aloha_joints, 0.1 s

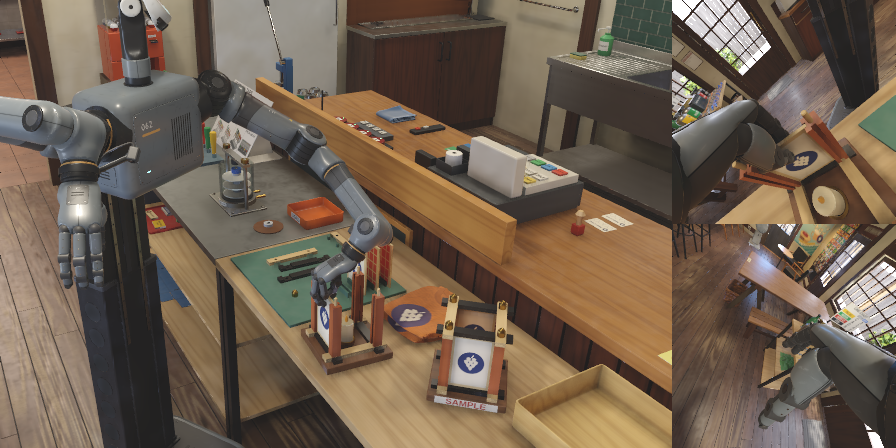R joints 74 133 -68 114 -94 71 -124, 416 -503 554, 0 0 -100, 64 -77 0, 96, tips 17 -13 122, 29 106 123, 6 107 125, -18 107 121. L joints 48 40 -68 56 -67 78 64, 502 123 168, -3 -4 -100, 59 80 -5, 3, tips 16 -35 124, 24 -55 126, 6 -55 125, -14 -43 56. Torso joints 890. Base. Camera 1273 -1203 1149, -44 78 -45, 87 50 2
[0.846, 0.696, -1.183, 0.970, -1.178, 1.354, 1.121, 0.03, 0.016, -0.035, 0.124, 0.024, -0.055, 0.126, 0.006, -0.055, 0.125, -0.014, -0.043, 0.056, 1.288, 2.318, -1.185, 1.996, -1.635, 1.244, -2.163, 1.00, 0.017, -0.013, 0.122, 0.029, 0.106, 0.123, 0.006, 0.107, 0.125, -0.018, 0.107, 0.121, 0.890, 0.000, 0.000, 0.000]

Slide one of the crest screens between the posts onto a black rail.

[0.846, 0.695, -1.183, 0.968, -1.178, 1.354, 1.121, 0.07, 0.017, -0.034, 0.124, 0.024, -0.058, 0.126, 0.006, -0.059, 0.125, -0.013, -0.043, 0.056, 1.288, 2.318, -1.185, 1.996, -1.635, 1.244, -2.163, 1.00, 0.017, -0.013, 0.122, 0.029, 0.106, 0.124, 0.006, 0.107, 0.125, -0.018, 0.107, 0.121, 0.890, 0.000, 0.000, 0.000]
